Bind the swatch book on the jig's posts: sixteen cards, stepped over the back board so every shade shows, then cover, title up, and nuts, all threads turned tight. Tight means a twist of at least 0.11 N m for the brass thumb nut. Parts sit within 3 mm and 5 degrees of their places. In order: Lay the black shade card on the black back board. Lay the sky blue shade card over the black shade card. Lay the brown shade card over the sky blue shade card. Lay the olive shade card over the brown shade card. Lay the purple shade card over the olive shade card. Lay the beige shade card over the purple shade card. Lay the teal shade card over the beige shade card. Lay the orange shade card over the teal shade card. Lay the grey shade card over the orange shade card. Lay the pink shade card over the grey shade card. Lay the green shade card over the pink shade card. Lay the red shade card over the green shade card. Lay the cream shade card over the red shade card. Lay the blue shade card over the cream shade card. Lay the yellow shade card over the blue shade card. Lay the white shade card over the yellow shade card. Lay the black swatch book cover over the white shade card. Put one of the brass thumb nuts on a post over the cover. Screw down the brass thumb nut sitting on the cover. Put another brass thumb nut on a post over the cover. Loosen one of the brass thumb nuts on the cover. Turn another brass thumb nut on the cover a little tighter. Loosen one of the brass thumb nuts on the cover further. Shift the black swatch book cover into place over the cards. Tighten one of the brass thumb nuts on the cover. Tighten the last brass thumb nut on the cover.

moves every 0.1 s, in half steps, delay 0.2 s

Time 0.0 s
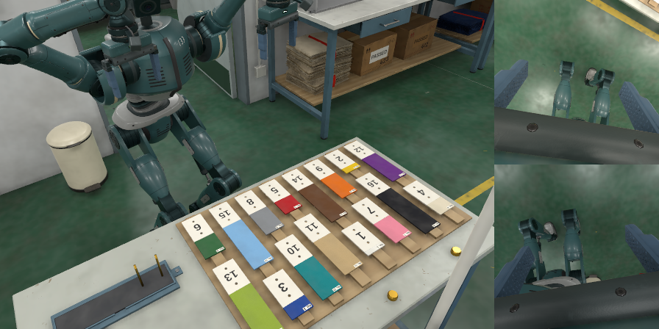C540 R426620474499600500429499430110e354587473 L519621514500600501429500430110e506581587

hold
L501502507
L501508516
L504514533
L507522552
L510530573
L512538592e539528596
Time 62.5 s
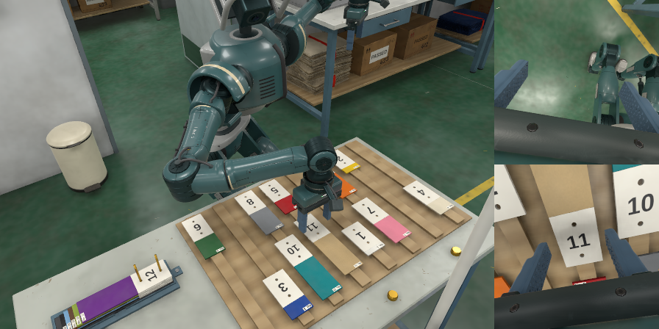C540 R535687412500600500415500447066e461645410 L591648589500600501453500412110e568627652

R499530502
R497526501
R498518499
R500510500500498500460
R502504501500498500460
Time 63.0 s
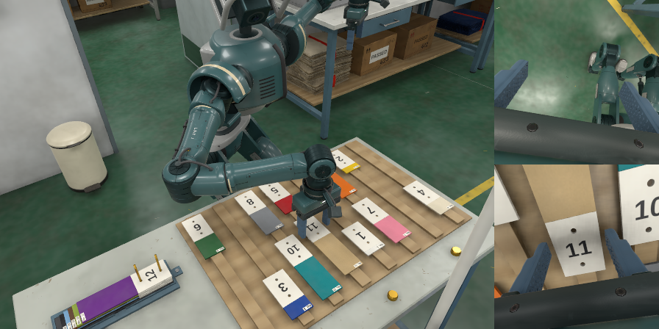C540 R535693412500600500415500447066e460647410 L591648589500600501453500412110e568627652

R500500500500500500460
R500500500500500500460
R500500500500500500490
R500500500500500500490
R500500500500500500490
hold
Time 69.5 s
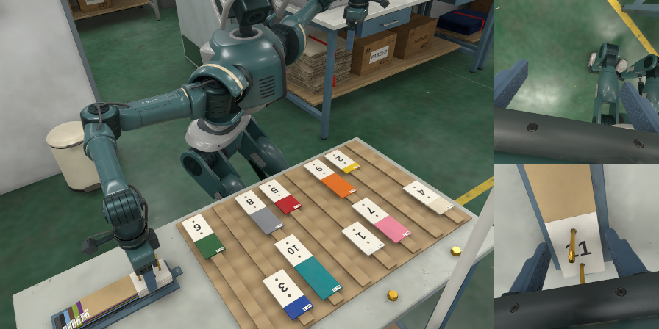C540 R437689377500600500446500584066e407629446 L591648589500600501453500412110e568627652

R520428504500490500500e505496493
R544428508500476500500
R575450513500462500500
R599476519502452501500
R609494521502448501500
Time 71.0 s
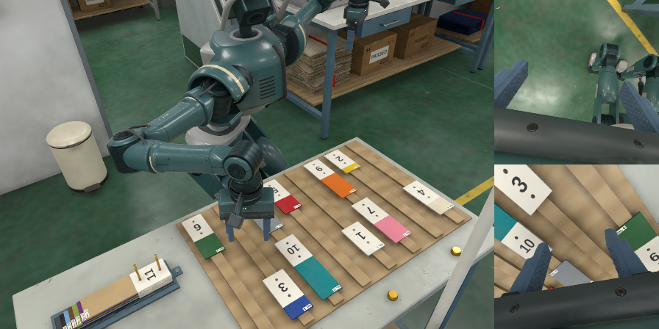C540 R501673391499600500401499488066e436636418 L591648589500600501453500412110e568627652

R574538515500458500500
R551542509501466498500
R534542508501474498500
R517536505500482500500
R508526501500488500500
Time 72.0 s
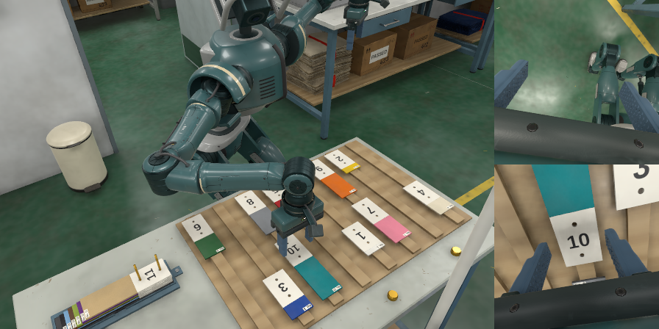C540 R522687395500600500416500446066e450642412 L591648589500600501453500412110e568627652

hold
R500514500
R500526500
R498532499
R498528499
R500518500
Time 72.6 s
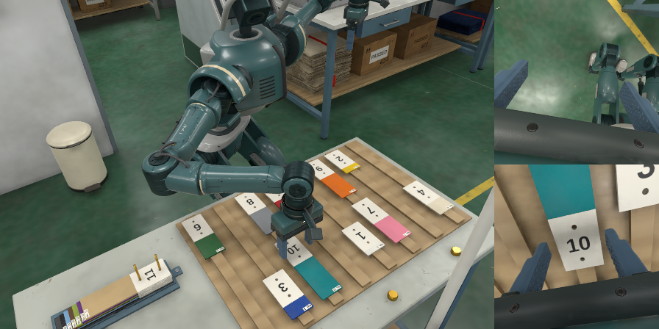C540 R522691395500600500416500446066e449643413 L591648589500600501453500412110e568627652

R500508500500502500460
R500502500500502500460
R500502500500500500460
R500500500500500500460
R500500500500500500490
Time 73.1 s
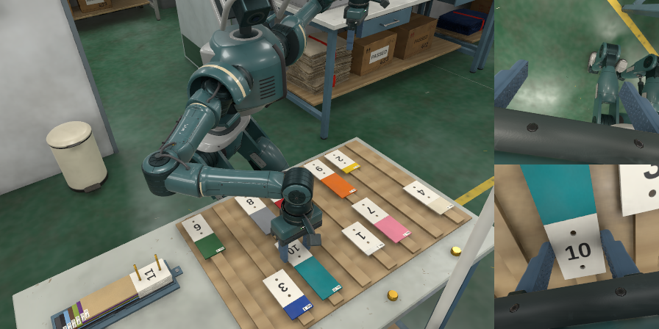C540 R522694395500600500415500447055e449643413 L591648589500600501453500412110e568627652

R500500500500500500490
R500500500500500500490
hold
R500498500
R500490500
R500476500498502499500
R496458500498512499500
R488442497500522500500
R470428493502534501500
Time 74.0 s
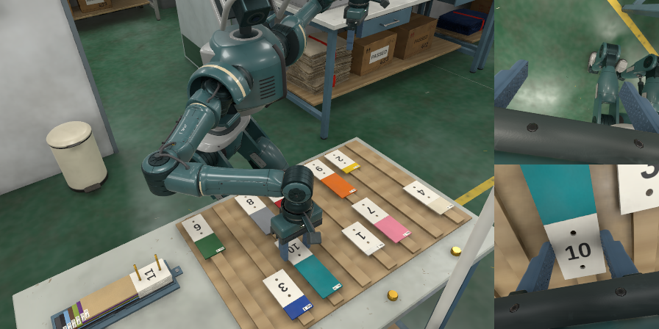C540 R522691395500600500414500448055e449642413 L591648589500600501453500412110e568627652

R448424488500544500500
R422434483500550500500
R402450479500554500500
R391468479500554500500
R385482478500554500500e422474549
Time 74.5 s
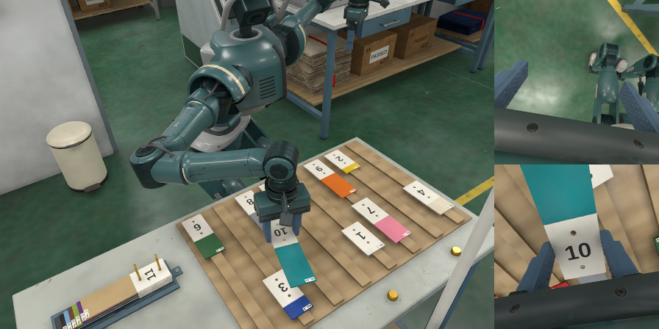C540 R511674393500600500402500478055e441638415 L591648589500600501453500412110e568627652

R383492477499556502500e427482553
R384496476500556500500
R384498476500554500500
R381498477499554502500
R386500476499554502500
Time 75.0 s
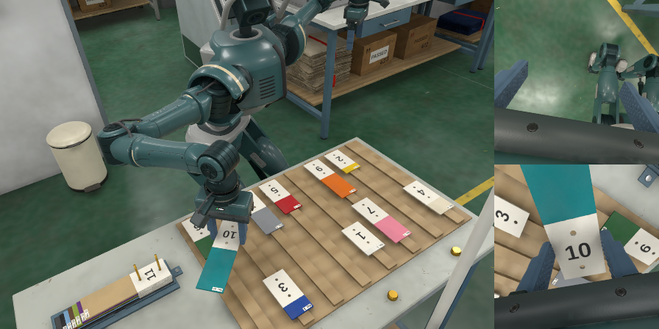C540 R482670386500600500404500528055e421631429 L591648589500600501453500412110e568627652

R388500477499552502500
R398502479499546502500e472496538
R408504481499542502500e477502532
R426508485500534500500
R439510489500528500500
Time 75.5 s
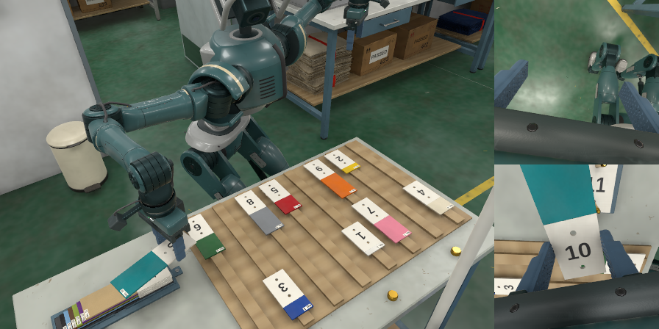C540 R452670380500600500428500570055e410627442 L591648589500600501453500412110e568627652

R459514493499518502500
R476516494499510502500
R490510498
hold
hold
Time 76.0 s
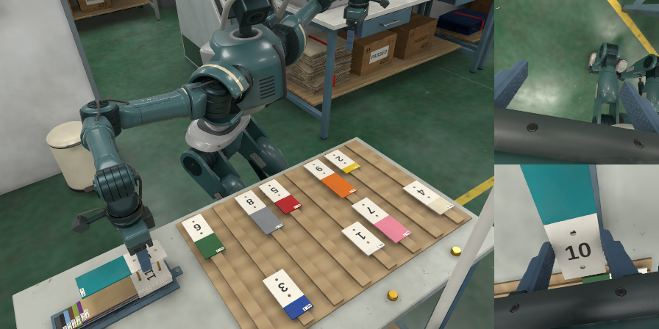C540 R438673377500600500446500584055e408627446 L591648589500600501453500412110e568627652

hold
R501502498500502500500
R501506498
R501508498
R500508500
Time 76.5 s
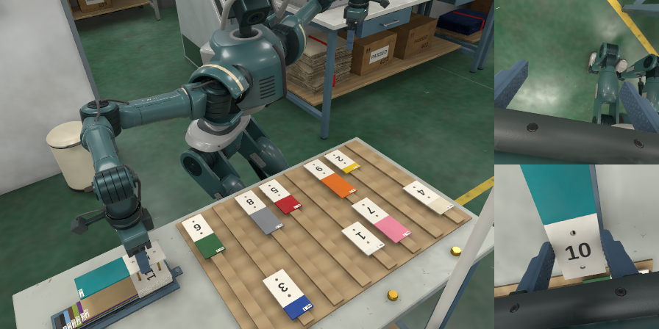C540 R437674377500600500447500585055e407627446 L591648589500600501453500412110e568627652

R500508500
R500508500
R500508500
R500508500
R500506500
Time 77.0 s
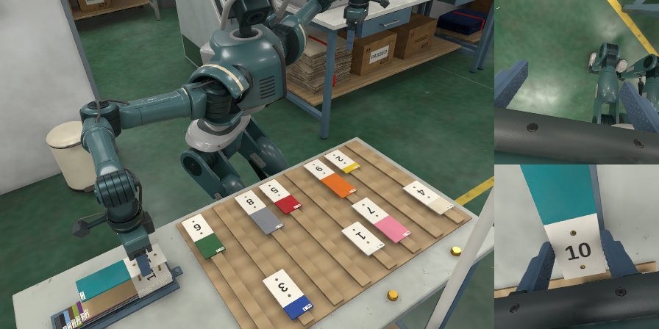C540 R437676377500600500447500585055e407628446 L591648589500600501453500412110e568627652

hold
hold
R500500500
hold
hold
hold
R499500502
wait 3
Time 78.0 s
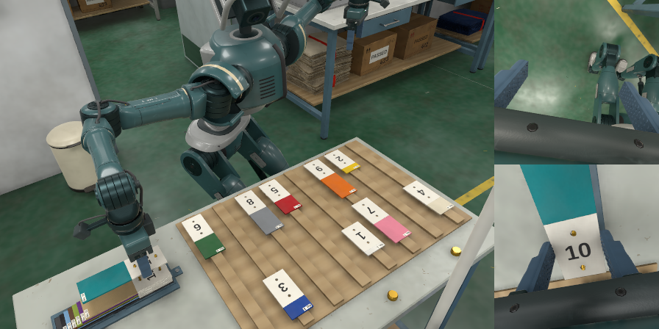C540 R437677377500600500447500585055e407628446 L591648589500600501453500412110e568627652

R498508499
R498520499
R500534500
R500544500
R500540500
R500530500
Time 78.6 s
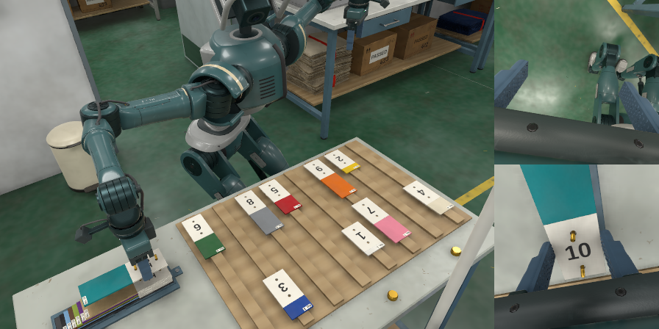C540 R437683377500600501447499585055e407629446 L591648589500600501453500412110e568627652

R500518500
R500508500498500499511e497512503
Re497510503
hold
hold
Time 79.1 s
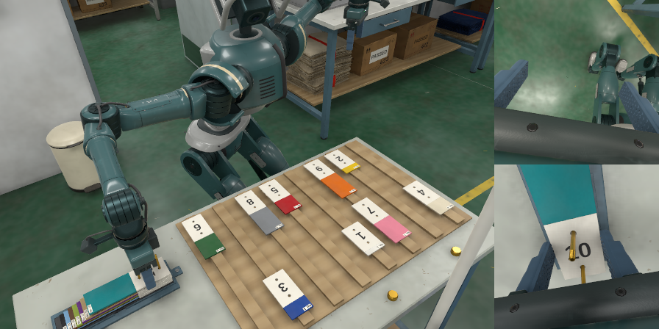C540 R437689377500600500447500585060e407630446 L591648589500600501453500412110e568627652

R500498500
R500488500
R500476500
R500456500
R504438502
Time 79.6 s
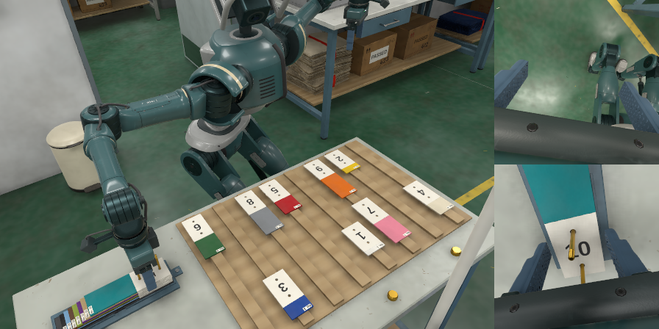C540 R437687377500600500447500585066e407630446 L591648589500600501453500412110e568627652

R522430519502490501500
R545432537502480501500
R571454557500470500500e497498507
R589480572500466500500e494508508
R598496580501462498500e497510503
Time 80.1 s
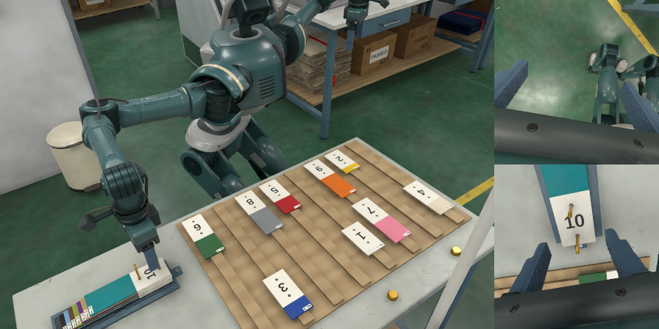C540 R442672381500600500441500581066e407626447 L591648589500600501453501412110e568627652

R601502583503460499500e504506491
R603506584503460499500e511508479
R603506584503462499500
R602504582501462498500
R603506584501460498500
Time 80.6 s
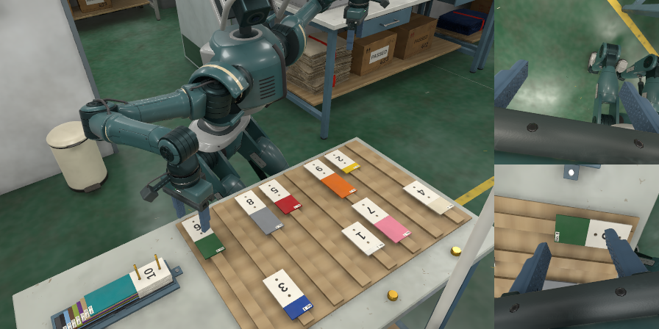C540 R466670402499600500417500556066e407628446 L591648589500600501453501412110e568627652

R601506583503460499500
R603506584503460499500
R603506584503462499500
R603504584503462497500
R603504584503460497500
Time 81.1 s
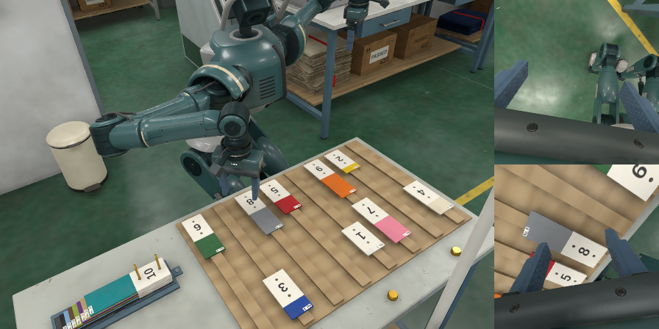C540 R495671426499600499402499520066e425632426 L591648589500600501453501412110e568627652

R601506583503460499500
R600510585503462499500e666540446
R598512584501462498500e666524470
R597518584501462498500e654506487
R592524579501462498500e637496501
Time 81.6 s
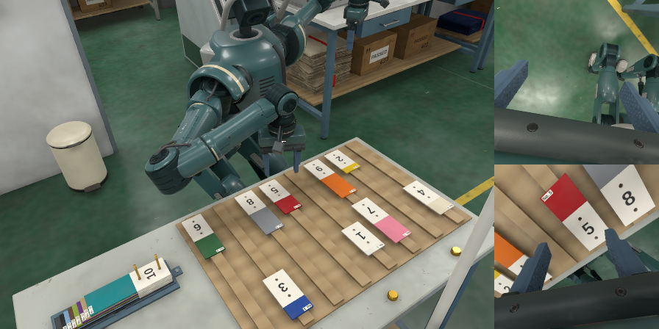C540 R521672448500600500401500484066e466642409 L591648589500600501453501412110e568626652

R581530568500466500500e619498513
R570534559500470500500
R552544545501476498500
R536546529501482498500
R518540514503488499500
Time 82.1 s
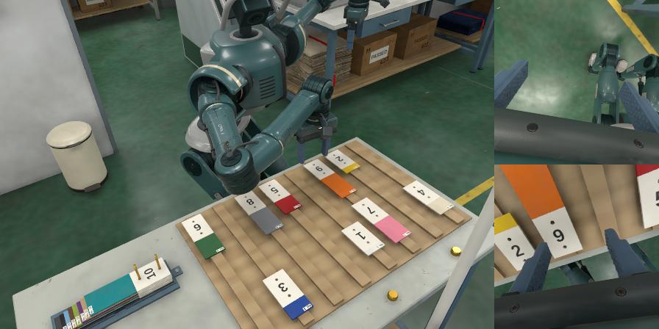C540 R541678465499600499410499457066e493643412 L591648589500600501453501412110e568627652

R508530506501492498500
R502516501501496498500
hold
hold
hold
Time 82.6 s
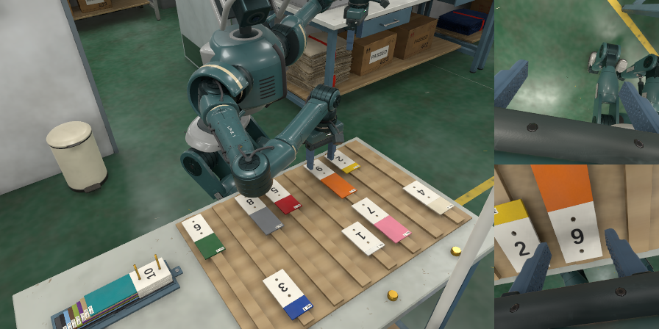C540 R546687470500600500415500447066e498647413 L591648589500600501453500412110e568627652

R501514498
R500526496500498500500
R500532496
R500526500
R499518502
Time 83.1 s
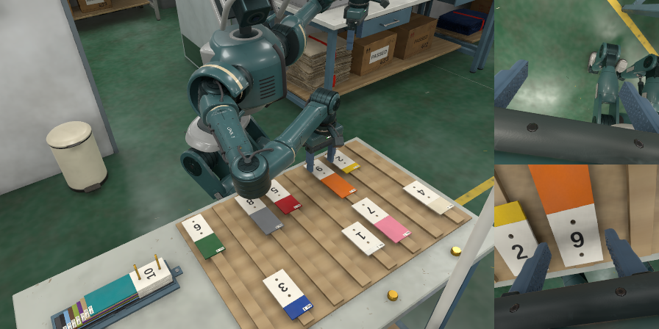C540 R546691469500600500415500447066e496650413 L591648589500600501453500412110e568627652

R500510500500500500460
R501504498500500500460
R500500500500500500460
R500500500500500500460
R500500500500500500490
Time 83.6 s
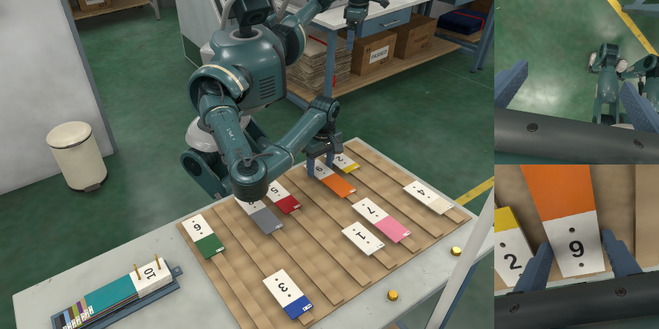C540 R546694469500600500416500446056e496651413 L591648589500600501453500412110e568627652

R500500500500500500490
R500498500500500500490
hold
R500498500
R500488500500502500500
R500474500500504500500
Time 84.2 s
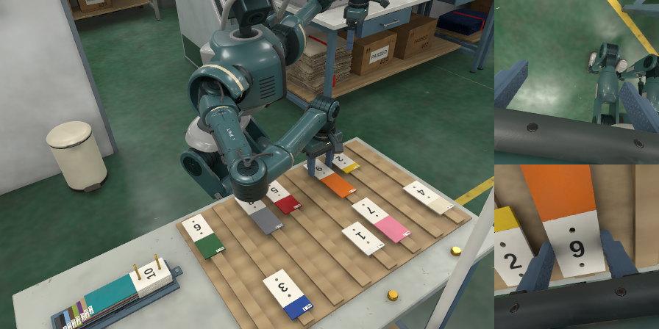C540 R546694469500600500416500446055e496651413 L591648589500600501453500412110e568627652

R497454497500508500500
R489438491500514500500
R470426474500524500500e468448488
R451422457499532502500e437438479
R429434438499536502500e398452479
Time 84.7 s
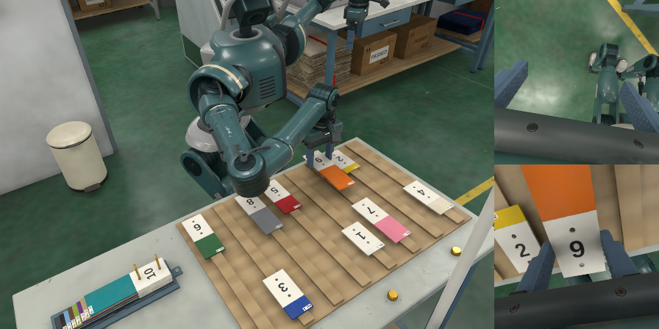C540 R544683468500600500411501454055e496647413 L591648589500600501453500412110e568627652

R410452426499538502500
R401474417500540500500
R398488414499540502500
R399496412499540502500
R398500414499538502500
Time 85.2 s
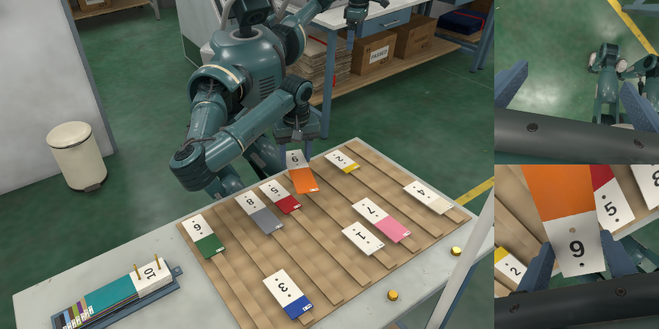C540 R520670447501600500400501490055e458637410 L591648589500600501453500412110e568627652

R396500413499540502500
R394500412499540502500
R396500413497540501500
R396502413497540501500
R396502413499538502500e427468582
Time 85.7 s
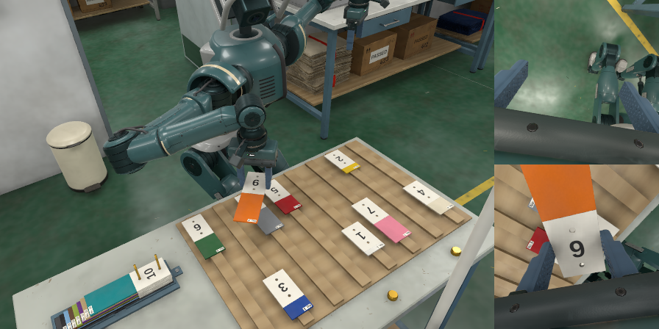C540 R494670425501600501404501526055e421635429 L591648589500600501453500412110e568627652

R394500412498538504500e446452574
R394498412498540504500
R395498410497540501500
R397500411497540501500
R399502417498538504500
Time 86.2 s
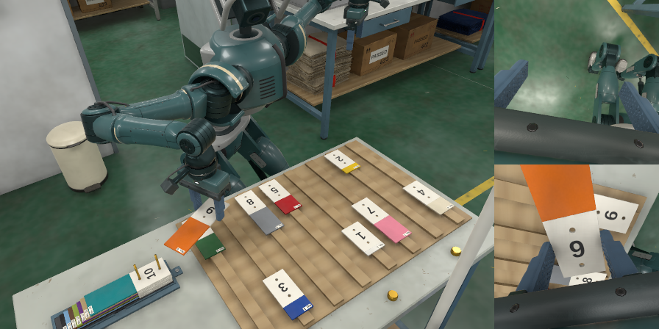C540 R469670404501600501417500556055e408629444 L591648589500600501453500412110e568627652

R407502422498534504500e500500500
R415506430499530502500
R430510441497526501500
R446512454499520502500
R463516469499514502500
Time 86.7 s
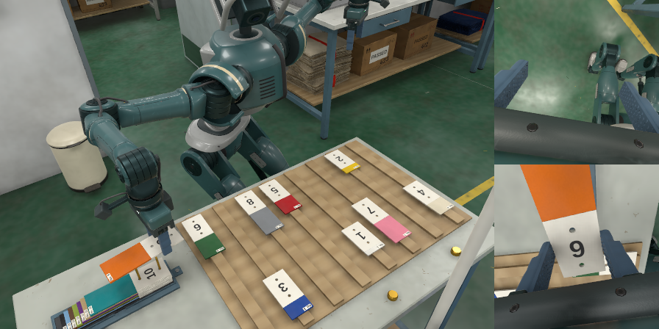C540 R444671383501600500441500581055e407627447 L591648589500600501453500412110e568627652

R477518479499508502500
R489512491
R497504497
hold
hold
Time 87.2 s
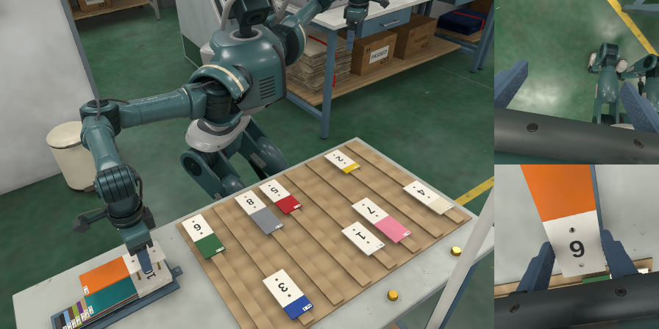C540 R438674378500600500446500584055e407627446 L591648589500600501453500412110e568627652

hold
R501504498
R501508498
R500510500
R500508500
R500508500
R500510500
